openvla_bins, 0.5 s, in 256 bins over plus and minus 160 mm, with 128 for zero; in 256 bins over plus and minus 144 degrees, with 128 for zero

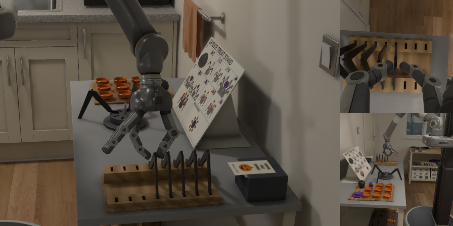R -44 102 1517, 4 100 -1, -98 4 -18, 13, tips 0 -19 176, 30 125 157, 0 17 178, -30 124 157. Base. Camera 781, 3 -93 -37

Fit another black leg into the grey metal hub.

128 129 128 128 128 128 18 128 130 128 128 128 128 128 127 128 128 128 128 128 128 128
